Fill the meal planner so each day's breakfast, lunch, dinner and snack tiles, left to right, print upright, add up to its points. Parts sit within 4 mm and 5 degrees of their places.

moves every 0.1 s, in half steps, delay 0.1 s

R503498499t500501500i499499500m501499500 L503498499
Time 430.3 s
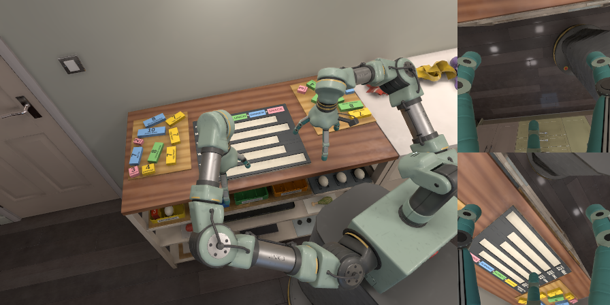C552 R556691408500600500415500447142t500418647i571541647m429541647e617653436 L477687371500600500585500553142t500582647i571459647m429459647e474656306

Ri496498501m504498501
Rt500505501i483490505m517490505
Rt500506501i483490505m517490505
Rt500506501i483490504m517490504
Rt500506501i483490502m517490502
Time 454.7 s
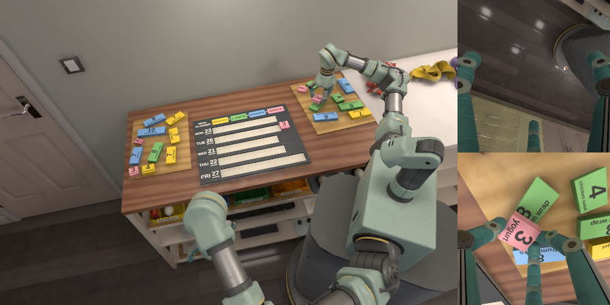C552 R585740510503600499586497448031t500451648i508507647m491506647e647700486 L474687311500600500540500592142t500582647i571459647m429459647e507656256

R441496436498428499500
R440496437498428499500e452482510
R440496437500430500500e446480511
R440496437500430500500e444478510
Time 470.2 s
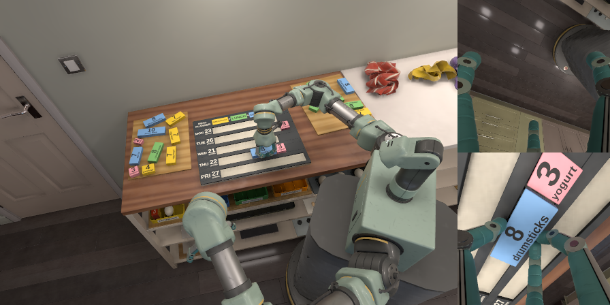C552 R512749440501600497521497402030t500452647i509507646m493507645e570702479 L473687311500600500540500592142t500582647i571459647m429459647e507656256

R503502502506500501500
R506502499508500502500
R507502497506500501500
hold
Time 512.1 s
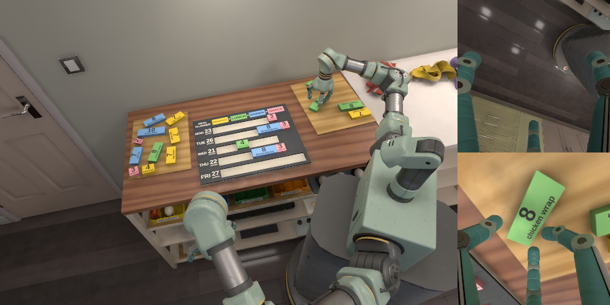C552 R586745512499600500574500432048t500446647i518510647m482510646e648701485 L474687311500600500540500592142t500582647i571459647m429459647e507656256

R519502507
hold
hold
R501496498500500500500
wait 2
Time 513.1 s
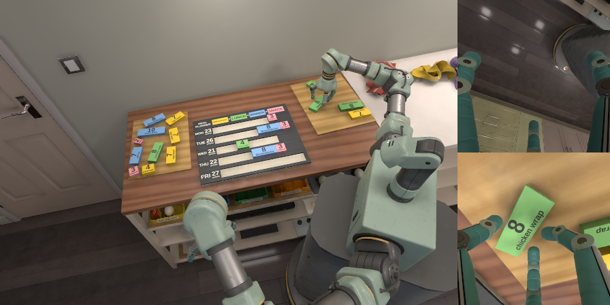C552 R589747514500600500576500435048t500446647i518510647m482510646e651702484 L474687311500600500540500592142t500582647i571459647m429459647e507656256

R502518497
R502512497
hold
hold
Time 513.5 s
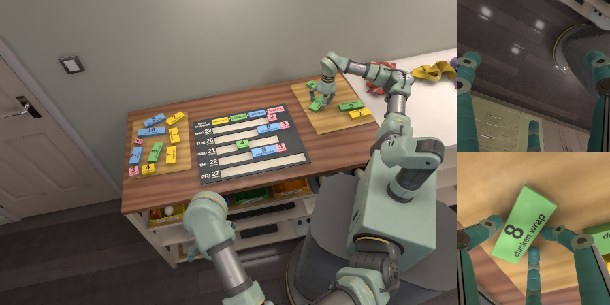C552 R589751514500600500576500435048t500446647i518510647m482510646e652702484 L474687311500600500540500592142t500582647i571459647m429459647e507656256

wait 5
R499496497
hold
hold
hold
Rt500508500i492496500m508496500
hold
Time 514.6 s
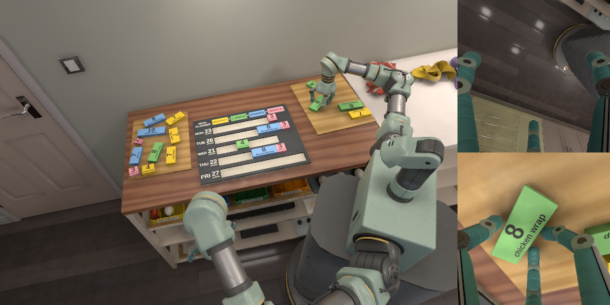C552 R589751513500600500576500435048t500446647i518510647m482510646e652702484 L474687311500600500540500592142t500582647i571459647m429459647e507656256

Rt500506500m507496500
Rt500504500i495497499m504497500
Rt500506499i495495498m505496499
Rt500508499i494494497m506494498
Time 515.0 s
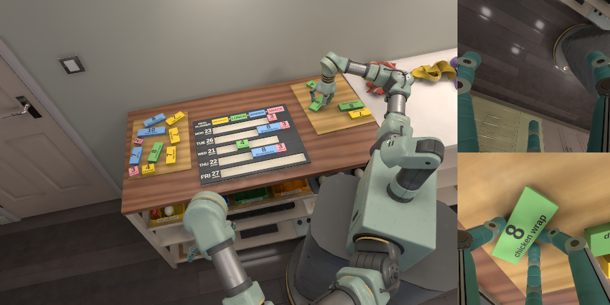C552 R589751513500600500576500435035t500451647i511508647m488507648e652702484 L474687311500600500540500592142t500582647i571459647m429459647e507656256

Rt500510499i493492497m507493497
Rt500511499i494491496m507493496
Rt500513498i494491495m506493494
hold
hold
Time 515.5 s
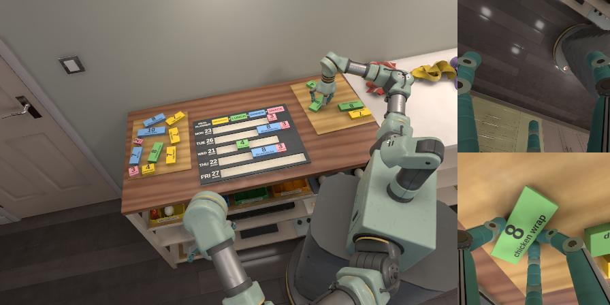C552 R589751513500600500576500435032t500451647i510506647m491506647e652702484 L474687311500600500540500592142t500582647i571459647m429459647e507656256

hold
hold
R502488497
R502478497
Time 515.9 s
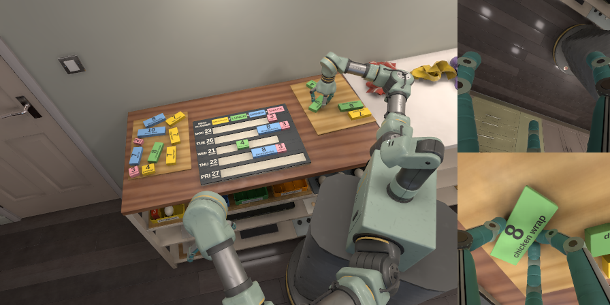C552 R589751513500600500576500435031t500451647i509506647m491506646e652702484 L474687311500600500540500592142t500582647i571459647m429459647e507656256

R499466497
R491460495500502500500
R475458487500504500500
R455462477498508499500
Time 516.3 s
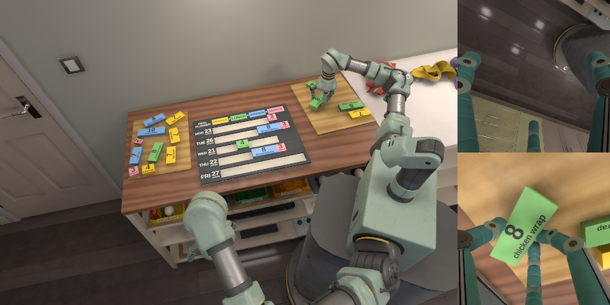C552 R588746513500600500576500435031t500451647i509506647m491506646e651702484 L474687311500600500540500592142t500582647i571459647m429459647e507656256

R429470463498514499500
R406478454499520497500
R390486446499524497500e404474523
R381490441498524499500e396472520
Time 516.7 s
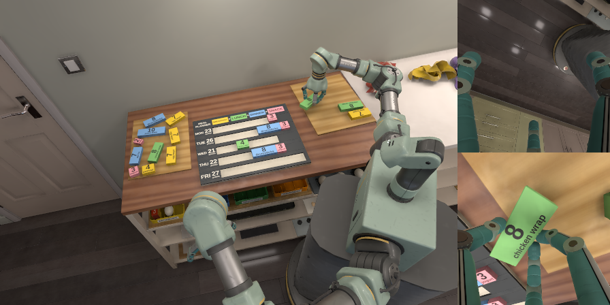C552 R574741506501600499569499428031t500451647i509506647m491506646e641699488 L474687311500600500540500592142t500582647i571459647m429459647e507656256

R380492440498526499500e390474515
R380496440498526499500e389480509
R380498443498526499500
R380496443497524501500
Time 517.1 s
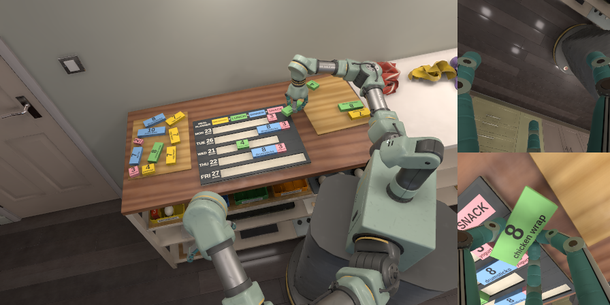C552 R551740496503600498556497417031t500451647i509506647m491506646e621694491 L474687311500600500540500592142t500582647i571459647m429459647e507656256

R380496443496526500500
R380496443497526501500
R380500440497526501500
R380500440497524501500
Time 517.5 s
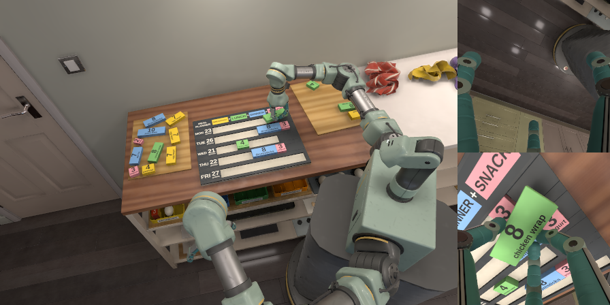C552 R527740485503600495541494409031t500451647i509506647m491506646e598693489 L473687311500600500540500592142t500582647i571459647m429459647e507656256

R381504441497524501500
R384506445497524501500
R397510450498522499500
R413508458500520500500
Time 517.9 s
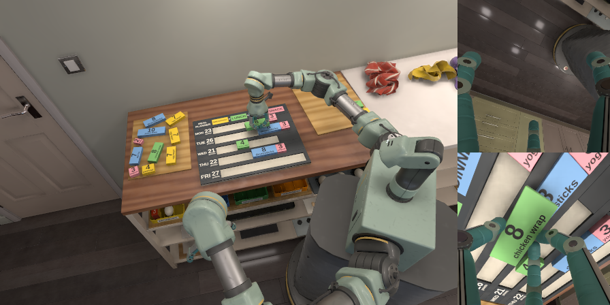C552 R504742474502600492526492404031t500451647i509506647m491506646e576693481 L473687311500600500540500592142t500582647i571459647m429459647e507656256

R439506469499514502500
R463504480499508502500
R485500491499504502500
R495498497
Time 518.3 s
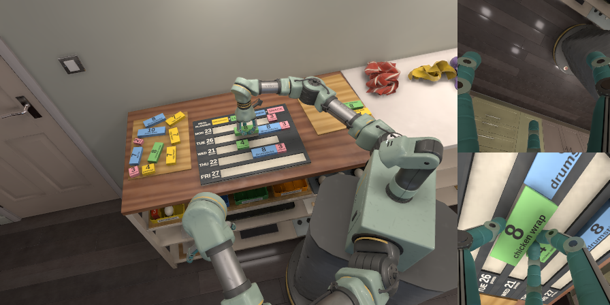C552 R493743469502600492518491402031t500451647i509506647m491506646e563694473 L473687311500600500540500592142t500582647i571459647m429459647e507656256

hold
hold
R503496499502500501500
hold
hold
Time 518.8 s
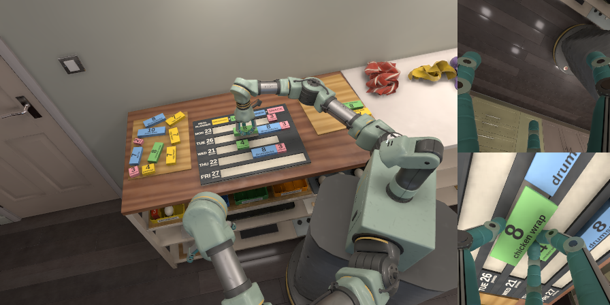C552 R492744468501600492518492402031t500451647i509506647m491506646e562694473 L473687311500600500540500592142t500582647i571459647m429459647e507656256

hold
hold
hold
R504498500
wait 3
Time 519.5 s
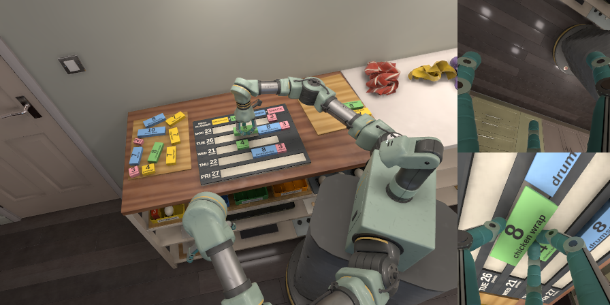C552 R493743469501600492517492402031t500451647i509506647m491506646e562694473 L473687311500600500540500592142t500582647i571459647m429459647e507656256

R503506499505498496500
R503514499511494493500
R501520498
R501520498
R503518499
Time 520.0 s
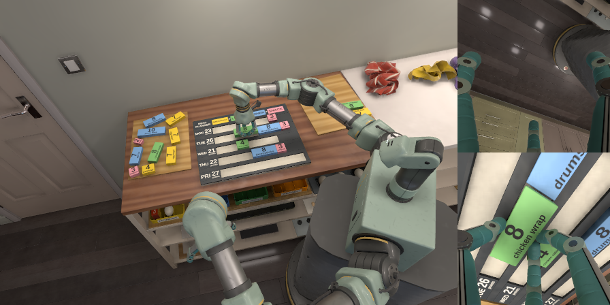C552 R493745469504600496519496402031t500451647i509506647m491506646e561694472 L474687311500600500540500592142t500582647i571459647m429459647e507656256

R503514499
R503508502
R502502504
R503500502504500500500
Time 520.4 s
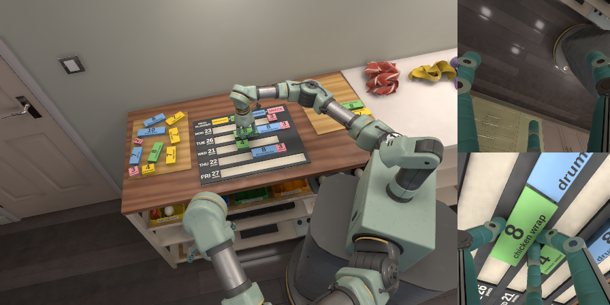C552 R493749469505600497520496402031t500451647i509506647m491506646e561696472 L473687311500600500540500592142t500582647i571459647m429459647e507656256

R504502498508500502500
R504502498508500502500
R504502498506500501500
R504500498
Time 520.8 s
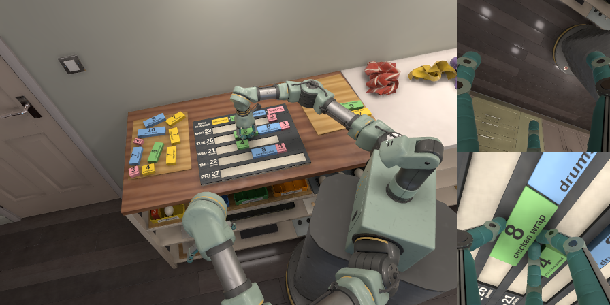C552 R493750469504600500520499402031t500451647i509506647m491506646e561697473 L473687311500600500540500592142t500582647i571459647m429459647e507656256

hold
hold
hold
Rt500490499i507504499m493504499
Rt500485499
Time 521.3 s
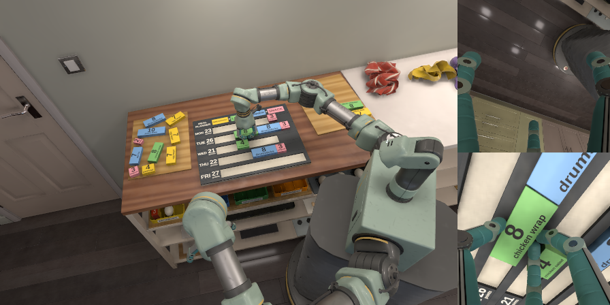C552 R493751469504600502520502402031t500451647i509506647m491506646e561697473 L473687311500600500540500592142t500582647i571459647m429459647e507656256

Rt500481498i507504499m493504499
Rt500493500i508505501m491505501
Rt500505501i504502501m495503502
Rt500510501i502501501m498501502
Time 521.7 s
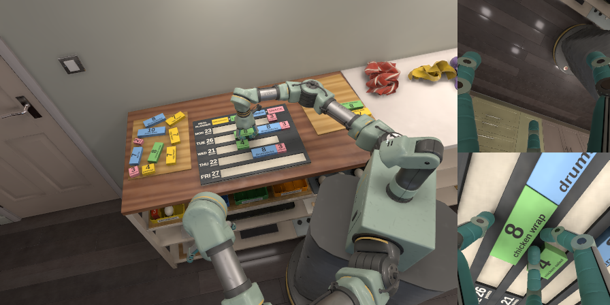C552 R493750469504600502520501402054t500434645i517510645m484510644e561697473 L473687311500600500540500592142t500582647i571459647m429459647e507656256

Rt500508501m500500502
Rt500504500i499499500m500500502
Rt500502500m501500502
hold
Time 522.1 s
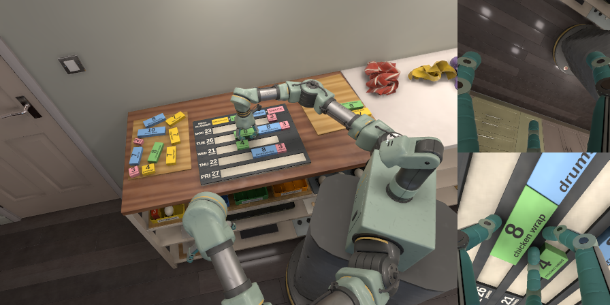C552 R493750469504600502520501402049t500445647i518511646m482510647e561697473 L473687311500600500540500592142t500582647i571459647m429459647e507656256

Rm501501500
Rm501501498
Rm499503497
Rm497504498
Rm497503498
R503490499m496503500
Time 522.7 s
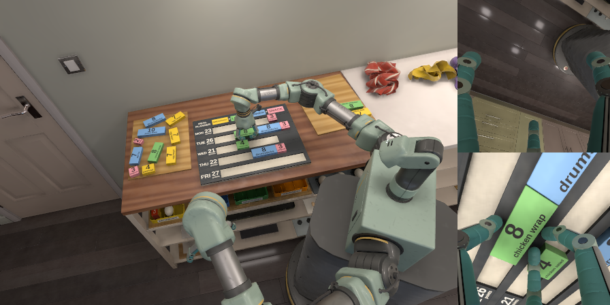C552 R493751469504600502520501402049t500445646i518511646m482511645e561697473 L473687311500600500540500592142t500582647i571459647m429459647e507656256

R503482499m497502502
R506472501500502500500m500499503
R512468507500504500500
R527468521500508500500m503498501
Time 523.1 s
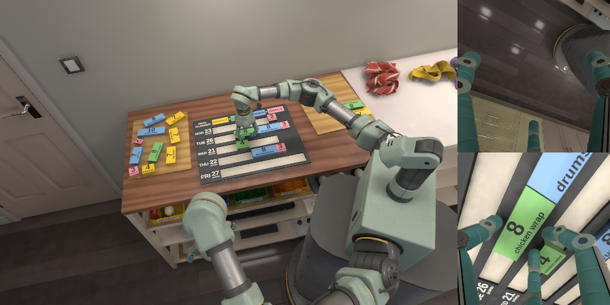C552 R493747469504600502519501402051t500445646i518511646m479513646e561695473 L473687311500600500540500592142t500582647i571459647m429459647e507656256

R542470538500514500500m502498500
R565476559500522500500
R582482574499530502500
R593488585499534502500
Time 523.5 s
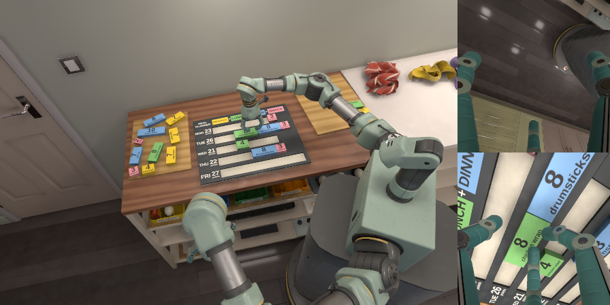C552 R502742477504600502509502400049t500445646i518511646m481511647e568692477 L473687311500600500540500592142t500582647i571459647m429459647e507656256

R598492589499536502500
R598494589500536500500
R598496589500536500500
R598498589500534500500
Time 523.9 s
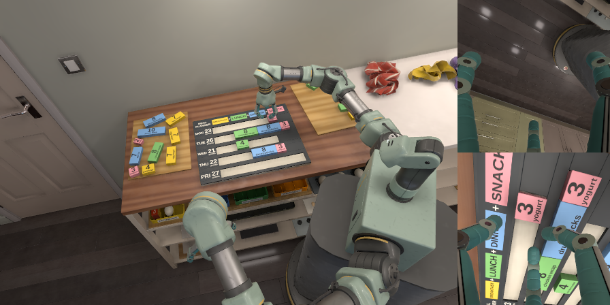C552 R520741494503600501485501401049t500445646i518511646m481510647e586693485 L474687311500600500540500592142t500582647i571459647m429459647e507656256

R600498590499536502500
R600498590499536502500
R598496589502536501500
R598496589502536501500
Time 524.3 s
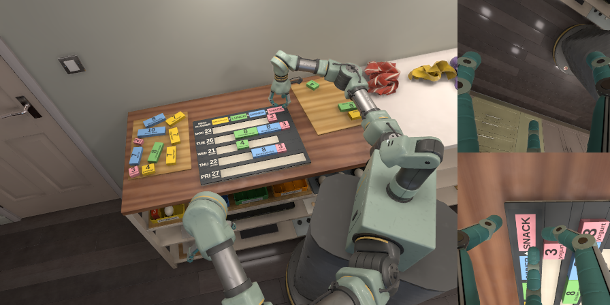C552 R538741511502600499462500407049t500445646i518511646m481510647e602694490 L474687311500600500540500592142t500582647i571459647m429459647e507656256

R599498587502536501500
R599500587500536500500
R598502589502534501500
R596506588502534501500
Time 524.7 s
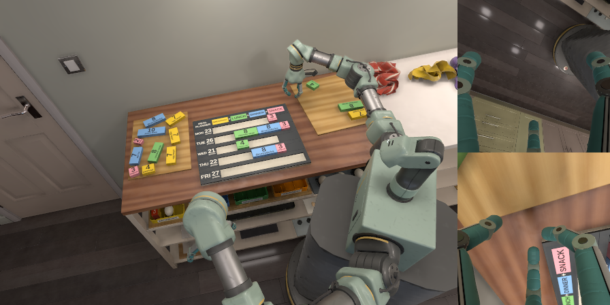C552 R557742528501600499442500419049t500445646i518511646m481510647e614694491 L474687311500600500540500592142t500582647i571459647m429459647e507656256

R596510585502534501500
R587512577502532501500
R573510564503528499500
R553508544503520499500
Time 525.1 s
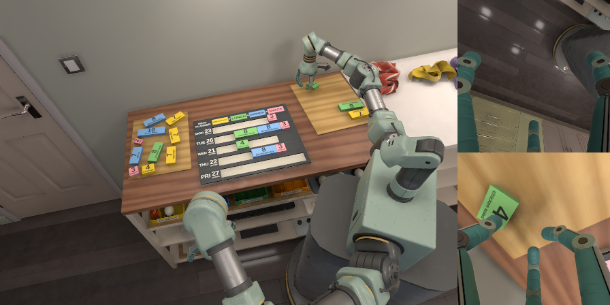C552 R574744545500600499426499433049t500445646i518511646m481510647e618695491 L474687311500600500540500592142t500582647i571459647m429459647e507656256

R533504527503512499500
R516500512
R506498501500502500500
hold
